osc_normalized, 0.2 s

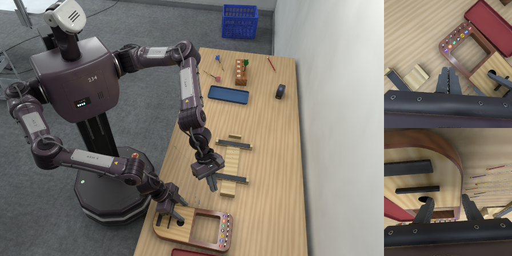R 682 107 837, 41 40 -82, -71 70 -2, 54. L 708 227 940, 48 -2 -88, -4 -100 0, 1. Camera 1104 -138 1879, -55 37 -75, 56 83 1

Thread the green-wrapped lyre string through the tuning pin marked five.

[0.000, 0.000, 0.000, 0.000, 0.000, 0.000, 0.20, 0.060, -0.023, -0.168, 0.004, -0.013, 0.036, 0.93]
